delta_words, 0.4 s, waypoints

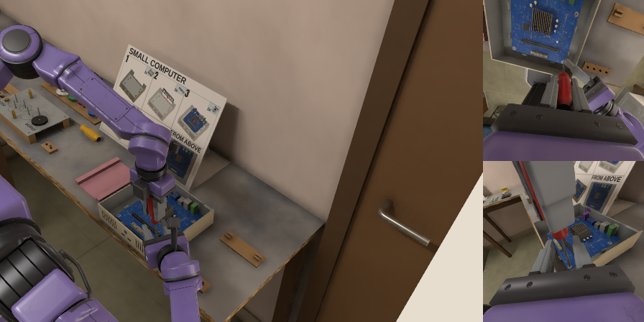R -140 885 742, -40 31 86, 91 0 42, 36. L -138 816 738, 0 100 0, 81 0 -59, 24. Base. Camera 974, 5 66 75, 100 -8 0

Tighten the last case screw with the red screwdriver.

R right 0 L up 1 ccw 18 close 12 B500500500
